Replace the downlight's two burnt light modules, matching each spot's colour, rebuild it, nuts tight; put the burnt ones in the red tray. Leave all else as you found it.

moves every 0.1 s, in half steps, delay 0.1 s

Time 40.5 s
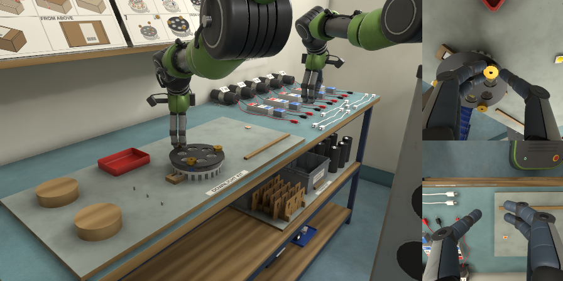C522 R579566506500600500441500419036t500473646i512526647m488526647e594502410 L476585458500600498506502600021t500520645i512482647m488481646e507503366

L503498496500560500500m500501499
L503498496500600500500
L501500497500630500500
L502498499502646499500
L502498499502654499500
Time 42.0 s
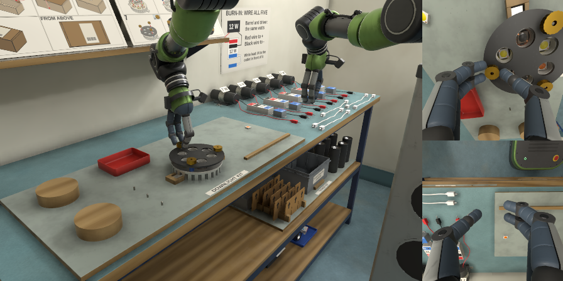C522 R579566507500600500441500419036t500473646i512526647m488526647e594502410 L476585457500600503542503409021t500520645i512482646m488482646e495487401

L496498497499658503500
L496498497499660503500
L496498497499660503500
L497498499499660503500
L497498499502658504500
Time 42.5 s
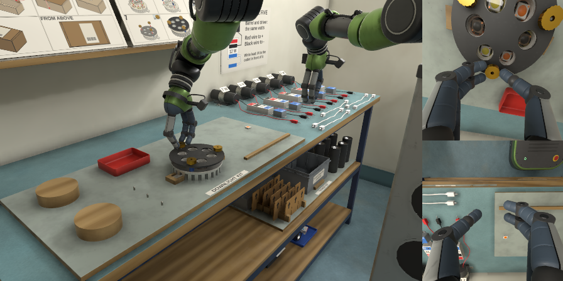C522 R579566506500600500441500419036t500473646i512526647m488526647e594502410 L476585457503600502438503422021t500520644i512482646m488482646e504493394

L498498501502658504500
L500498500504658503500
L500498500504656503500t500499500
L500500500503652501500t500503501i500503501m500502501
L500500500504640503500m500503501
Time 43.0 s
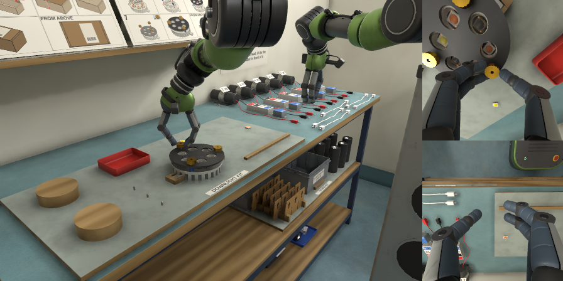C522 R579566506500600500441500419036t500473646i512526647m488526647e594502410 L476585458503600498402504521021t500520644i512482646m488482646e509501375

L501500502505626502500t500503501i500504501
L501498502505608502500i500501500m500501500
L499496503504572500500t500495499i500504498m500503499
L498498501504538500500t500490497i500508497m500506498
Lt500487496i500511496m500509497
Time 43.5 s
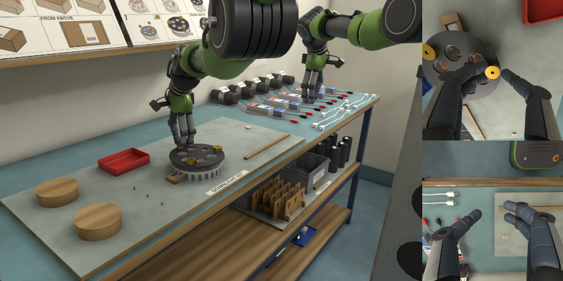C522 R579566506500600500441500419036t500473646i512526647m488526647e594502410 L476585458501600497451503587021t500522645i512484647m488484646e510503365

L498498501503504501500
Li500511496m500510497
hold
L500496500500478500500
L499496498500446500500
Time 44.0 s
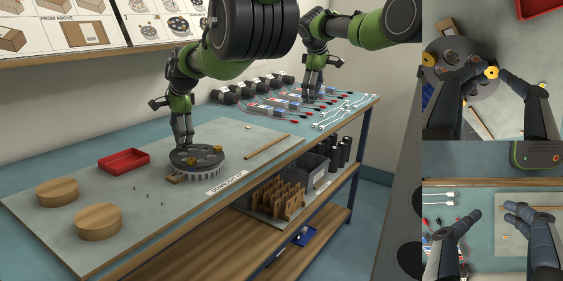C522 R579566506500600500441500419036t500473646i512526647m488526647e594502410 L476585458500600498457502590016t500518644i512485647m488485646e510503365

L499498498500414500500
L499498498500388500500t500493498i500509497m500507497
L499498498500370500500t500494498i500507497m500506497
L498496496501356502500i500508497
L498498496499348503500t500492497i500508497m500507497
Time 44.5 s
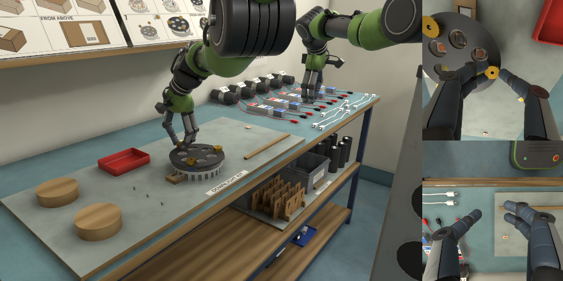C522 R579566506500600500441500419036t500473646i512526647m488526647e594502410 L476585458503600498415503553016t500519644i512485646m488486646e510502370

L498496496499344503500t500490497i500509497m500508497
L498496496499342503500
L500496496498340501500i500510497
L503496496498340501500i500510496
L503496496497342499500
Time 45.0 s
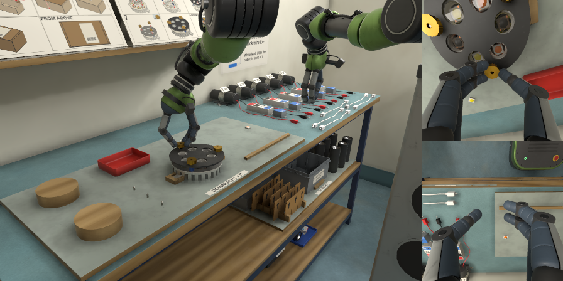C522 R579566507500600500441500419036t500473646i512526647m488526647e594502410 L476585458502600502413503450016t500518644i512485646m488486646e507497387

L503498496497342499500
L503496496499342498500
L503496496499340498500
L503496496500340496500
L505498497500340496500
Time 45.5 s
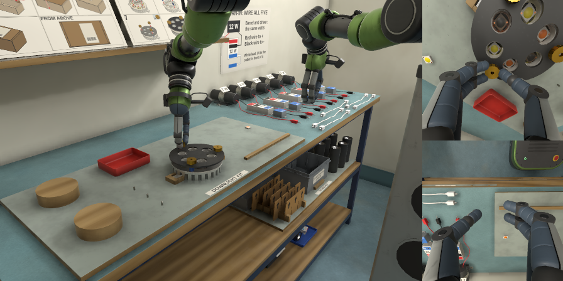C522 R579566507500600500441500419036t500473646i512526647m488526647e594502410 L476585457498600502506502400016t500519645i512486646m488486646e499487401

L504498498501340497500
L504498500501342497500
L503498501503342496500
L504498500503340496500
L503498501504340498500
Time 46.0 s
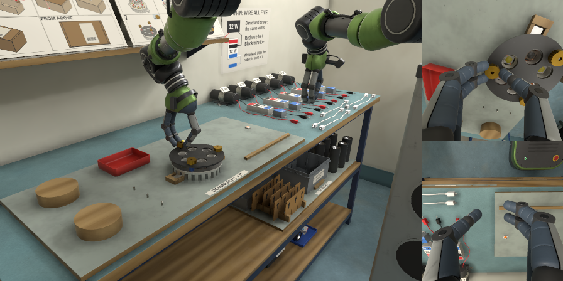C522 R579566506500600500441500419036t500473646i512526647m488526647e594502410 L476585458497600499592503461016t500519645i512486646m488486646e494491394

L503496501504340498500
L503496501504342498500
L501498502504342500500
L501498502503346501500
L500498500503354501500
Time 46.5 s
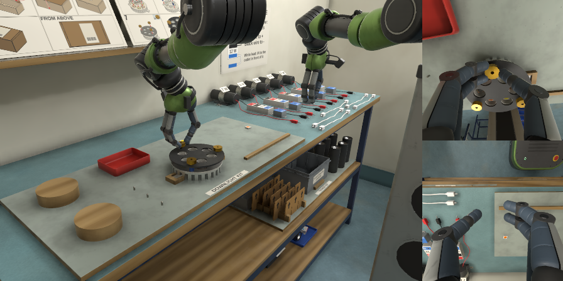C522 R579566506500600500441500419036t500473646i512526647m488526647e594502410 L476585458498600497575503566016t500519645i512486646m488486646e501500375

L501496502504374500500
L501496502504416500500
hold
hold
hold
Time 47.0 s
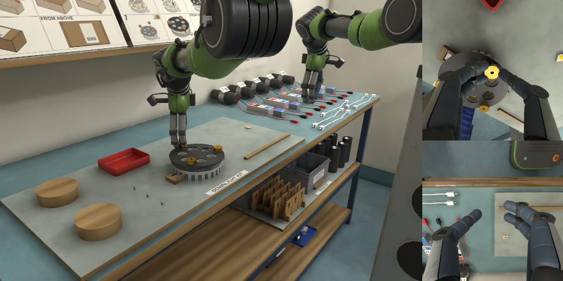C522 R579566506500600500441500419036t500473646i512526647m488526647e594502410 L476585458500600498507502600015t500518645i512485646m488486646e507503366

hold
hold
L500496500
L500490500
L500486500
L502484499
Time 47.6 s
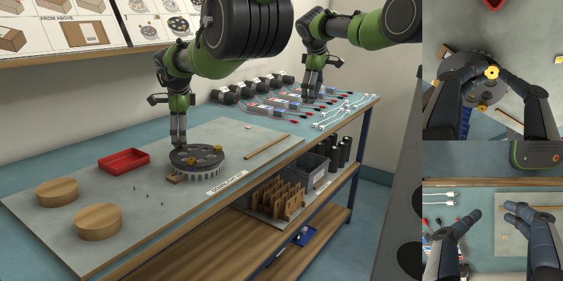C522 R579566506500600500441500419036t500473646i512526647m488526647e594502410 L476584458500600498506502600016t500518645i512485646m488486646e508503366

L502484499
L501488497t500492497i500509497m500507498
Lt500494498i500507498m500505499
hold
L501498497
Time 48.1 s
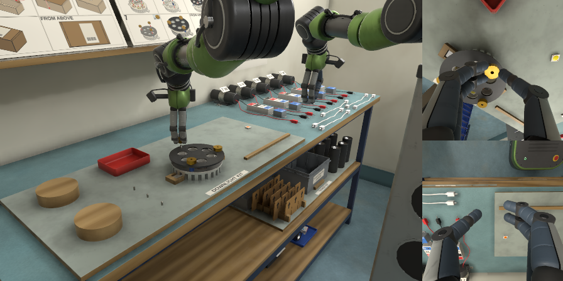C522 R579566506500600500441500419036t500473646i512526647m488526647e594502410 L476582458500600498506502600016t500518645i512485646m488486646e508503365

hold
hold
L497490495500516500500
L494484492500534500500
L486484487500566500500
L479490482500594500500
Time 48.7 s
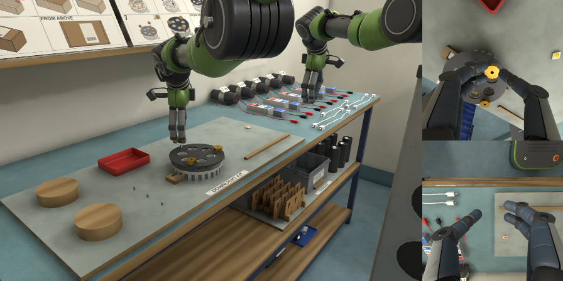C522 R579566506500600500441500419036t500473646i512526647m488526647e594502410 L476581458500600498513502599016t500518645i512485647m488486646e508503365

L475496479500614500500
L473498478502624499500t500492497i500509497m500506497
L473498478501626497500t500491497i500510497m500507497
L473498478501628497500t500490496i500511496m500508497
L473496478499628498500
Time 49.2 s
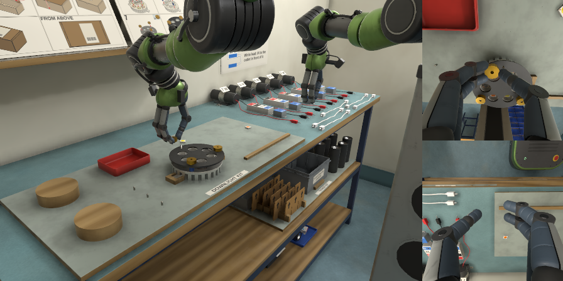C522 R579566506500600500441500419036t500473646i512526647m488526647e594502410 L471580454498600499577502564016t500518645i512485647m488486646e501501372

L473496478499628498500
L472496476497626499500
L472498476497626499500
L474498475498626501500
L474498475498628501500
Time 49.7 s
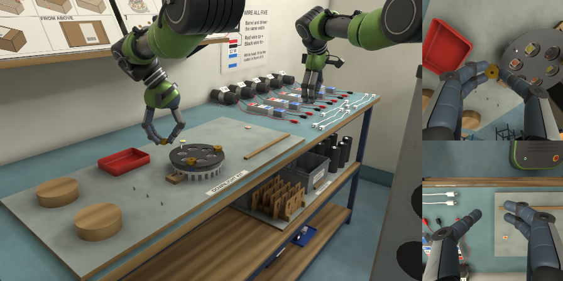C522 R579566506500600500441500419036t500473646i512526647m488526647e594502410 L464580449498600501596502472015t500518644i512485647m488486646e492494386

L473498474501628506500
L473498474505628509500
L473498474500628504500
L474502475494624501500
L475526479491612500500
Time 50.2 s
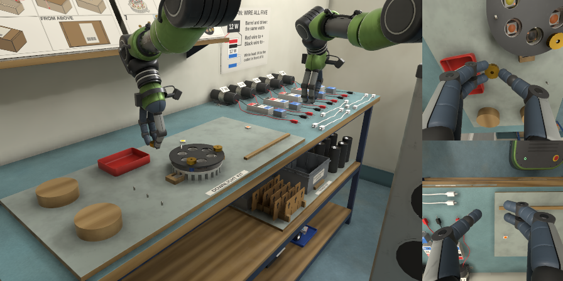C522 R579566507500600500441500419036t500473646i512526647m488526647e594502410 L459580445498600505546505412015t500518644i512485647m488486646e493494387

L479554482494594501500
L485576488496564502500
L492582493
L498570496
L501550497t500493498i500508497m500506498
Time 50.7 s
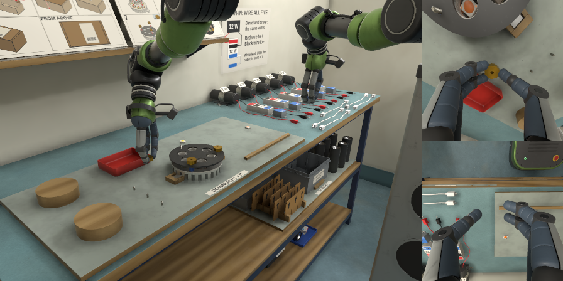C522 R579566506500600500441500419036t500473646i512526647m488526647e594502410 L455592442501600501488501401015t500518644i512485647m488486646e490489396

L502526499t500498499i500503499m500502499
Lt500501500i500499500m500499500
L501502497t500502500i500498500m500498500
Lt500503500i500496500m500496500
Lt500504500i500496500m500496500
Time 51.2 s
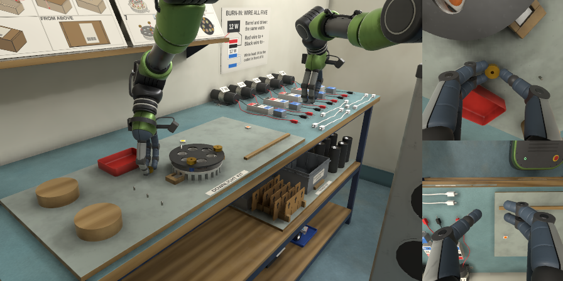C522 R579566507500600500441500419036t500473646i512526647m488526647e594502410 L455597442500600501487501401019t500520645i512484647m488485646e488485401

Lt500508500i500489499m500489500
Lt500505501i500492500m500491501
hold
hold
Lm500499500
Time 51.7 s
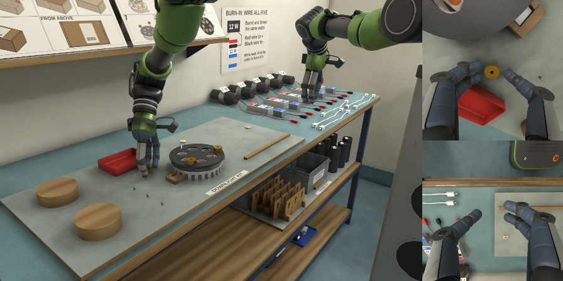C522 R579566506500600500441500419036t500473646i512526647m488526647e594502410 L455597442500600501487501401036t500527645i512474647m488474647e488485401

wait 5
L500496496
hold
hold
L501498497
hold
hold
L502478499
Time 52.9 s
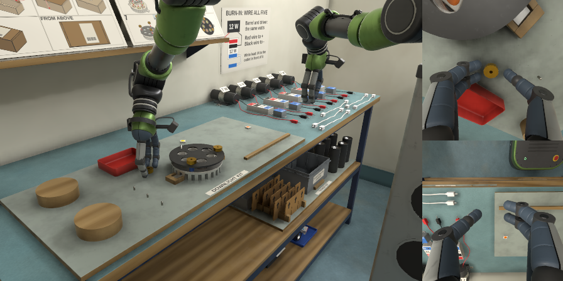C522 R579566506500600500441500419036t500473646i512526647m488526647e594502410 L455597442500600501487501401036t500527646i512474647m488474647e488485400

L502456499
L502430499500502500500
L505416497500506500500
L518414500500528500500
L533424503500554500500
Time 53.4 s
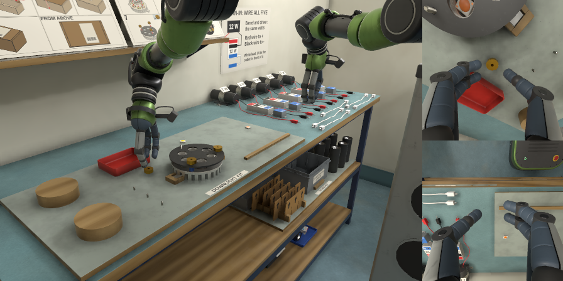C522 R579566506500600500441500419036t500473646i512526647m488526647e594502410 L455588442500600501486501401036t500527646i512474647m488474647e493492391

L549448508500584500500
L563472512500604500500
L570490513500618500500
L573496514500622500500
L573498514500624500500
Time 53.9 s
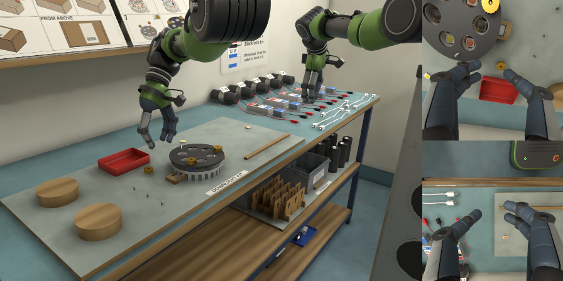C522 R579566507500600500441500419036t500473646i512526647m488526647e594502410 L465578444502600501436502423036t500527646i512474647m488474647e504499379

L571498515500624500500
L571500515501624502500
L571500515501624502500
L573500514503624501500
L573498514502624499500
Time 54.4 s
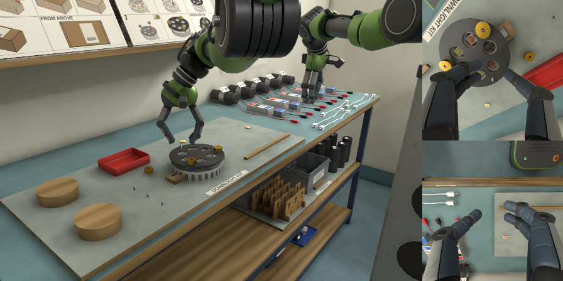C522 R579566506500600500441500419036t500473646i512526647m488526647e594502410 L479578448502600499400502499036t500527646i512474647m488474647e512503366

L573498514502624499500
L571498515502624499500
L568500514502620499500
L564500514502612499500
L553502511502592499500
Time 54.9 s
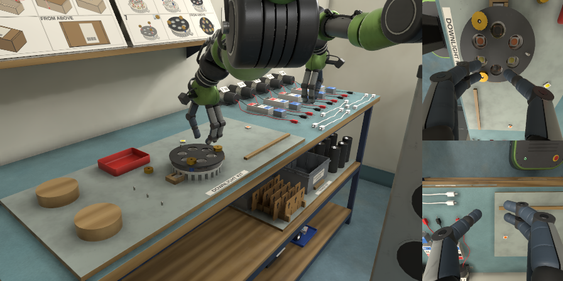C522 R579566506500600500441500419036t500473646i512526647m488526647e594502410 L494578451501600497435502576036t500527646i512474647m488474647e514505355

L539504509504566498500
L523506506503538496500
L512504501501518497500
hold
hold
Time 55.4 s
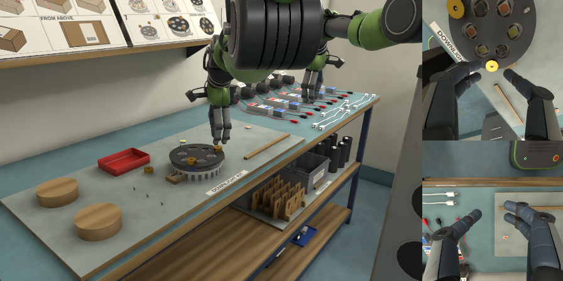C522 R579566506500600500441500419036t500473646i512526647m488526647e594502410 L501579453500600498476502597036t500527646i512474647m488474647e514505353

hold
L501514497t500496500i500505500m500505500
L501526497t500497499i500503499m500503499
L502536499t500491497i500507498m500507498
L500536500502498499500t500494500i500506500m500506500
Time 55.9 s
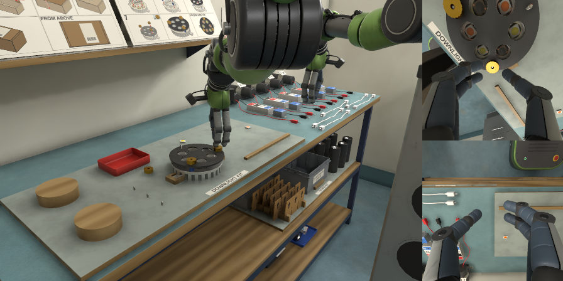C522 R579566506500600500441500419036t500473646i512526647m488526647e594502410 L501582453500600498476502597030t500524645i512477646m488477646e514505354

L502526499t500499500i500501500m500501500
Lt500495499i500505499m500505499
Lt500497501i500504501m500504501
L501500497500494500500t500497501i500503501
L501498497500466500500t500504501i500498501m500499501
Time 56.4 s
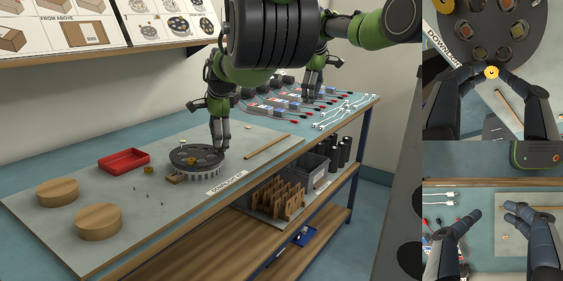C522 R579566507500600500441500419036t500473646i512526647m488526647e594502410 L501586453501600498476502597019t500518645i512482646m488483646e514505355

L498500496500434500500t500496498i500503498m500503498
L498500496500404500500t500489495i500508496m500507496
L498498496500382500500t500483493i500512495m500511495
L498498496498364501500t500488496i500507498m500507498
L498498496499352503500t500488496m500507498
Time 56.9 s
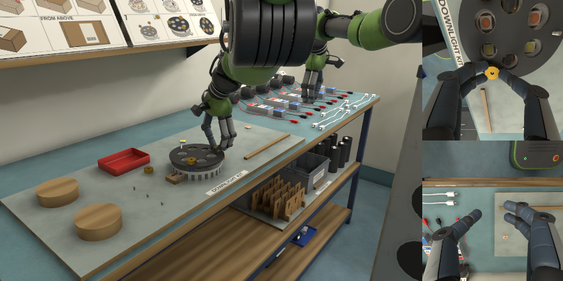C522 R579566507500600500441500419036t500473646i512526647m488526647e594502410 L501586453503600498429503571016t500518644i512485645m488485645e515504358

L498496496499344503500t500487495i500508497m500508497
L500498496499342503500t500486494i500510496m500510496
L500498496499342503500
L503496496498342501500i500510497
L503496496498342501500t500486495m500511497
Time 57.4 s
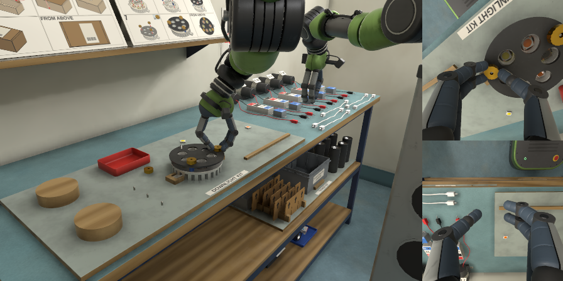C522 R579566507500600500441500419036t500473646i512526647m488526647e594502410 L501586452503600501404503471015t500517644i512485645m488485645e515502374

L503496496497342499500
L503496496497342499500
L503498496497342499500
L503498496499342498500
L504498498499342498500
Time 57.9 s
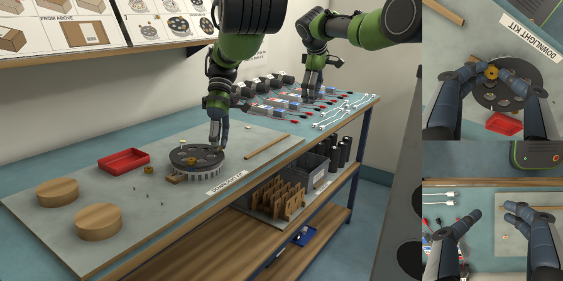C522 R579566507500600500441500419036t500473646i512526647m488526647e594502410 L501586452500600503484503401015t500517644i512485646m488485646e512496388

L504498498499342498500
L502498499498342496500
L502498499498342496500
L502498499501342497500
L502498499499342498500
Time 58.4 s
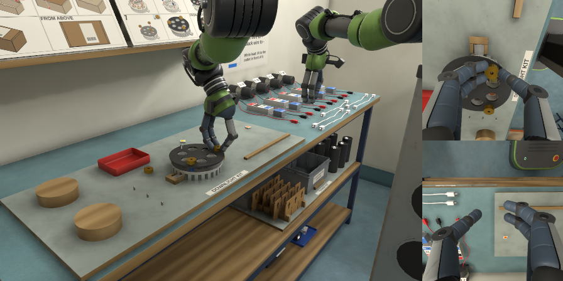C522 R579566506500600500441500419036t500473646i512526647m488526647e594502410 L502586452498600501581502441015t500517644i512485646m488485646e507497385

L502498499501342497500
L500498500501342497500
L500498500502342499500
L500498500502342499500
L500498500502350499500
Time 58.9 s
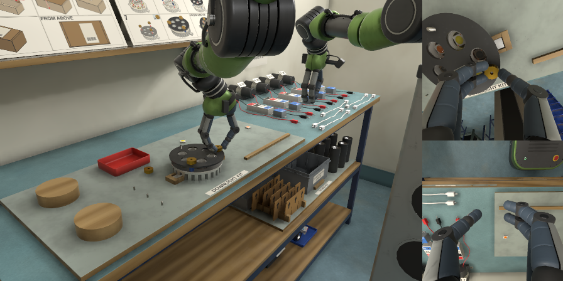C522 R579566506500600500441500419036t500473646i512526647m488526647e594502410 L502586453498600498588503547015t500517644i512485646m488485646e509503368

L500498500502358499500t500487495
L500498500504390500500t500494498i500505498m500505498
L502498499504434500500t500501500i500499500m500499500
L502498499503472501500t500502500i500498500m500498500
L502498499t500503500i500498500m500498500
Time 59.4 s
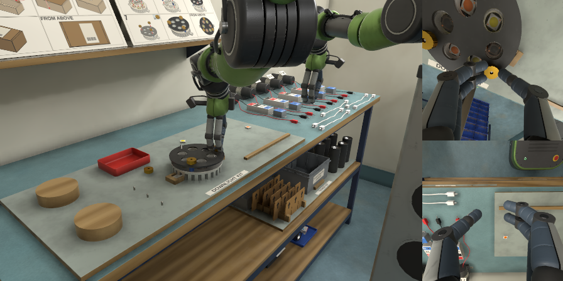C522 R579566506500600500441500419036t500473646i512526647m488526647e594502410 L502586453500600498528501596018t500518645i512483646m488483646e513505357

hold
hold
L501498497500524500500t500499500
L503500496500562500500t500499500
L501500497500600500500
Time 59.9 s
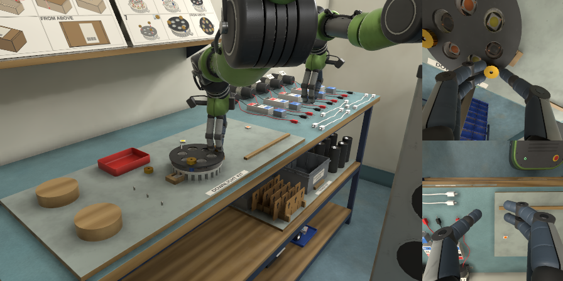C522 R579566507500600500441500419036t500473646i512526647m488526647e594502410 L502586453500600498532502595021t500520645i512482646m488482646e513505356

L501500497500628500500
L502498499502646499500
L502496499502654499500
L504496498501658497500
L502496495499658498500
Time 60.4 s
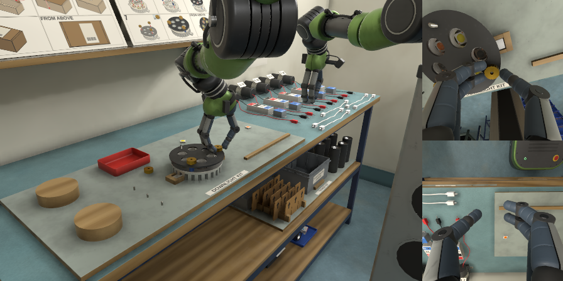C522 R579566507500600500441500419036t500473646i512526647m488526647e594502410 L502586453497600500598503521021t500520645i512482646m488482646e509502370

L502498495499658498500t500501500i500499500m500498500
L501498493497658499500
L500498496497658499500
L500496496498658501500i500499500
L498496496498658501500t500501500i500498500m500499500
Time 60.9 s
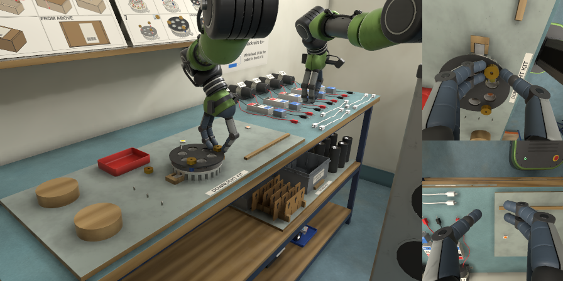C522 R579566507500600500441500419036t500473646i512526647m488526647e594502410 L502586452499600503571502429023t500520645i512481646m488480646e507498384

L497498495499660503500
L497498495499660503500t500501501
L498498496499660503500t500501501
L496498497500658504500
L497498499500658504500
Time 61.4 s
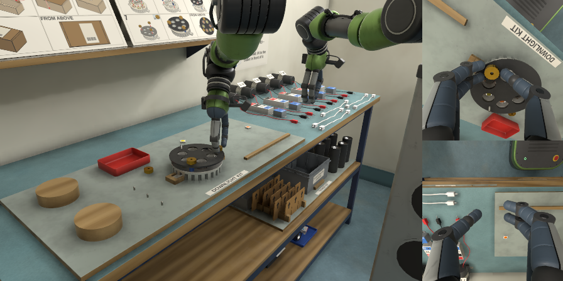C522 R579566507500600500441500419036t500473646i512526647m488526647e594502410 L502586452502600503468503405026t500522646i512479646m488479646e511496388

L496498497500658504500i500500501
L497498499502660504500
L497498499502660504500
L497498499504660503500
L500498500504658503500
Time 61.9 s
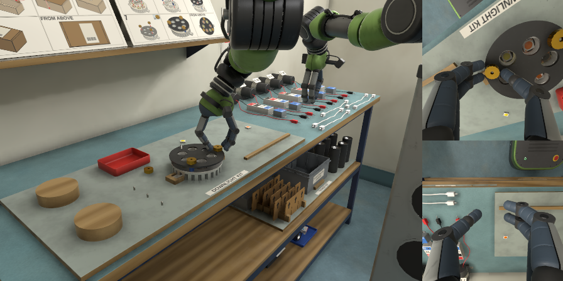C522 R579566507500600500441500419036t500473646i512526647m488526647e594502410 L501586453503600500401503487026t500522646i512479647m488479646e515501375

L500500500504656503500
L501500502504652503500t500495500i500505500m500503501
L501500502505638502500i500506500m500504501
L501498502504624500500t500495500i500506500m500505500
L501498502506606499500t500501500i500505500m500506500
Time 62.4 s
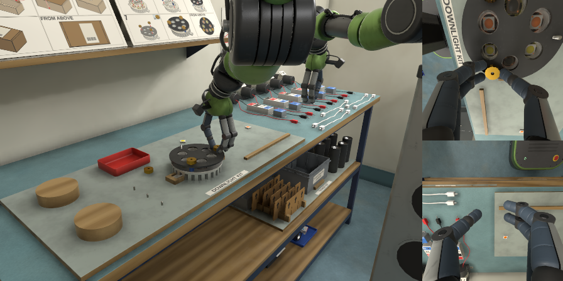C522 R579566506500600500441500419036t500473646i512526647m488526647e594502410 L501586453501600496439504579020t500520646i512483647m488482647e515504359

L501498502506574499500t500495498i500503499m500503499
L501498502504540500500t500488495i500507497m500507497
Lt500483493i500511495m500510495
Lt500487495i500510496m500508496
Lt500489496i500509496m500508497
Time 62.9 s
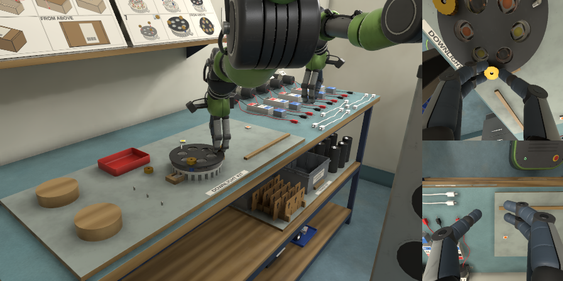C522 R579566506500600500441500419036t500473646i512526647m488526647e594502410 L501586453500600498476502597015t500517645i512485647m488484646e514505355

hold
hold
L501496497500466500500t500490496
L501496497500432500500t500491497i500509497m500507498
L501496497500402500500i500508497
L499496498500380500500t500492497
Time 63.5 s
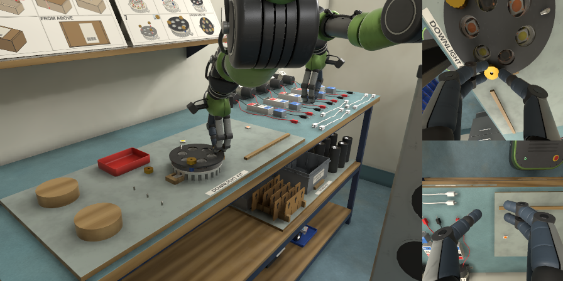C522 R579566507500600500441500419036t500473646i512526647m488526647e594502410 L501586453501600498456503590016t500517645i512485646m488484646e514505356

L498496496501364502500t500490496i500509497m500508497
L498496496501352502500t500488496
L500496496499344503500i500510496
L500496496499342503500m500509497
L501496497498340501500
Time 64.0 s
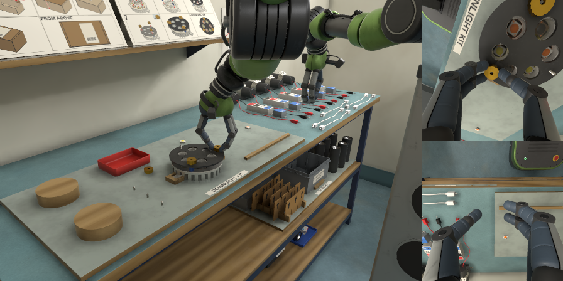C522 R579566506500600500441500419036t500473646i512526647m488526647e594502410 L501586453503600500401503515015t500517645i512485646m488484646e515503366

L503496496498342501500
L503494496497342499500
L503496496496342500500
L503496496496342497500
L503496496496342497500
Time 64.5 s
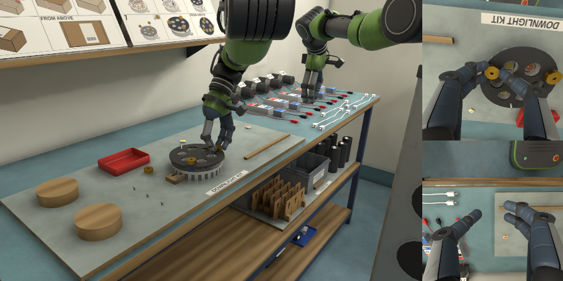C522 R579566507500600500441500419036t500473646i512526647m488526647e594502410 L501586452501600503443503418015t500517645i512485646m488485646e514498384

L503496496498340496500
L504496498498340496500
L504496498498340496500
L504496498498342496500
L504496500500342496500
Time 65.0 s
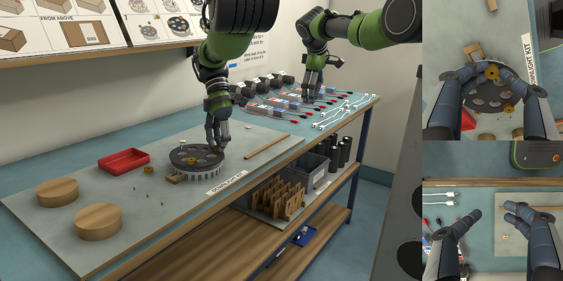C522 R579566507500600500441500419036t500473646i512526647m488526647e594502410 L502586452498600502548503412015t500517645i512485646m488485646e509496389

L504496500501340497500
L503496501501340497500
L503496501501340497500
L501496502503340496500
L501496502504342498500
